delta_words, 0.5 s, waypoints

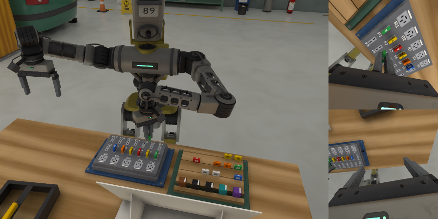R -442 476 835, 0 100 0, -99 0 12, 110. L -56 678 839, 0 100 0, -89 0 -46, 8. Base. Camera 790, 1 55 84, 100 -1 0

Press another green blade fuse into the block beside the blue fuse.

R right 0 tipaway 0 L left 150 down 6 near 1 cw 35 close 8 B500500500
